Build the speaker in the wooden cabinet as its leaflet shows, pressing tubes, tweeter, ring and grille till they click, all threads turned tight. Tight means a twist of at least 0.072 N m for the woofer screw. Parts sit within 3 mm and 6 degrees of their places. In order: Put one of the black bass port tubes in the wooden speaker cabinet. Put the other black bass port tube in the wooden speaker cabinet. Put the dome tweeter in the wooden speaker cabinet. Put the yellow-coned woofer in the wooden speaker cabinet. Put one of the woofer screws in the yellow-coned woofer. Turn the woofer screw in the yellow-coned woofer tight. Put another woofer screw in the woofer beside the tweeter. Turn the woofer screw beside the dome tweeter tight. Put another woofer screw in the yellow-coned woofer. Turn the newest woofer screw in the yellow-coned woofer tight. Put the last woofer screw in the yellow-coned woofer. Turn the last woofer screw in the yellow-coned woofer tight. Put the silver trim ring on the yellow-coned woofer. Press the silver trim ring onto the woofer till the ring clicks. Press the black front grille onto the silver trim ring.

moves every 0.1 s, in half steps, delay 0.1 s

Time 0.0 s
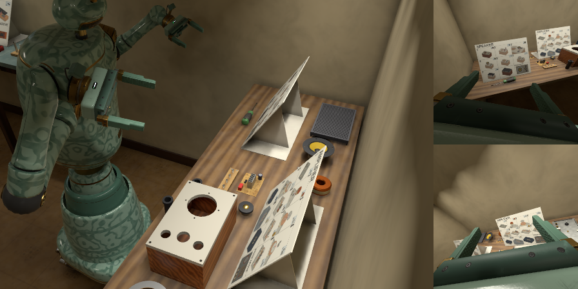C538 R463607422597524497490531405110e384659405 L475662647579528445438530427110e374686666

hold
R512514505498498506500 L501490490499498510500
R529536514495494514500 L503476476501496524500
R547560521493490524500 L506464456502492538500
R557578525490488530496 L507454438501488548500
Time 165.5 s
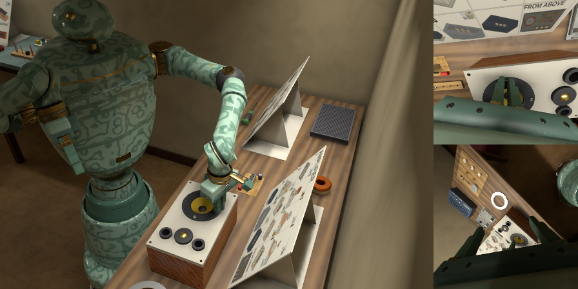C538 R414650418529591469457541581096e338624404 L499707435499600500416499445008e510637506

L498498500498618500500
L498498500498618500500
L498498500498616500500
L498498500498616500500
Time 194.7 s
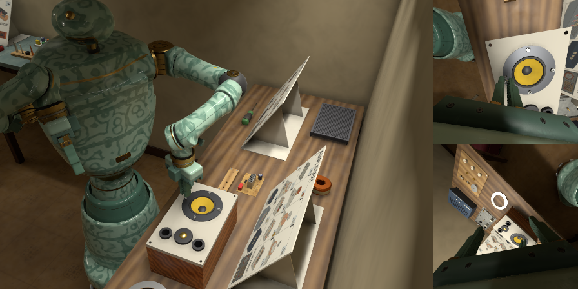C538 R414650418529591469457541581096e338624404 L474701446500600500569500427008e512643509

L502506500
L500504500
L498504500
L498504500
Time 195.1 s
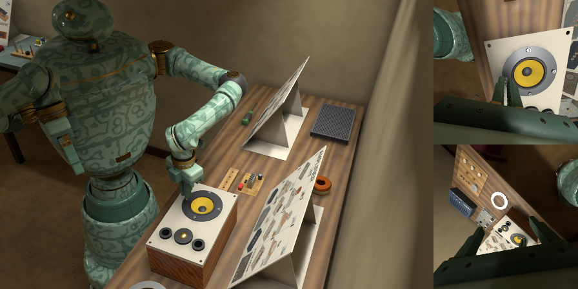C538 R414650418529591469457541581096e338624404 L474702446500600500569500427008e512643509

hold
L500502502
L500502502
L500504502
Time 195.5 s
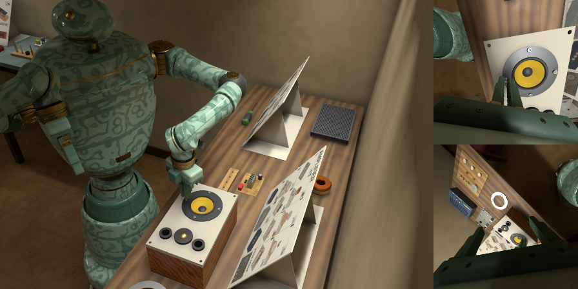C538 R414650418529591469457541581096e338624404 L474703446500600500569500427008e512644509

L500506502
L500508502
L500508502
L500510502502500500500
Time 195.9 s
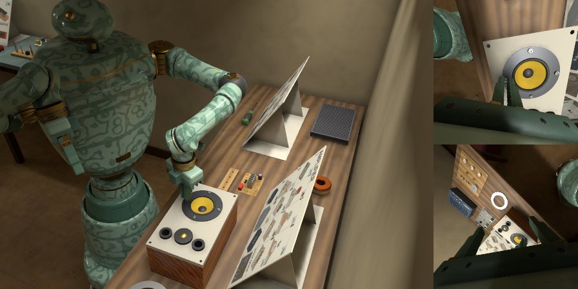C538 R414650418529591469457541581096e338624404 L474705446500600500569500427008e512645509

L500508502
L500504502
hold
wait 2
L500502502500548500500
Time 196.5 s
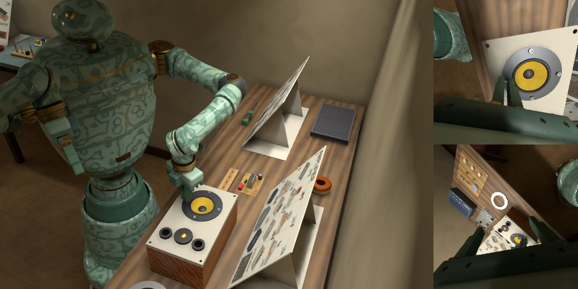C538 R414650418529591469457541581096e338624404 L474706446500600500569500427008e512646509

L500502502500596500500
L500502500500614500500
L500502500500616500500
L500500500500614498500
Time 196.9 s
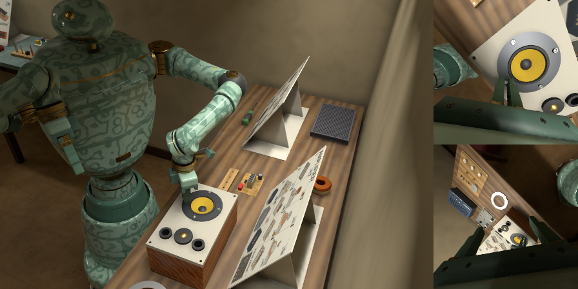C538 R414650418529591469457541581096e338624404 L474706446500600500507500400008e512641508

L500500500500614498500
L500500500500616500500
L500500500500614500500
L500500498500614500500
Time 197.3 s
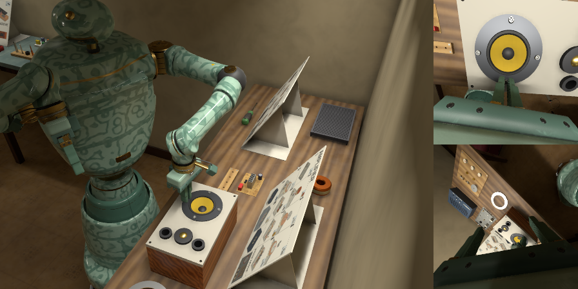C538 R414650418529591469457541581096e338624404 L474706446500600501428500431008e511636507

L500500498498614500500
L500500498498614500500
L500500498498614500500
L500500498500614500500
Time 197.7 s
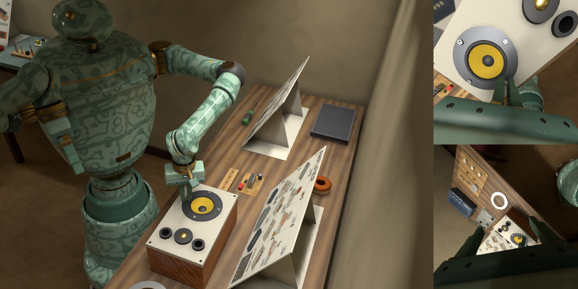C538 R414650419529591469457541581096e338624404 L474706446500600501401500511008e510632507

L498500498500614500500
L498500498498614500500
L498500498498614500500
L498500498498614500500
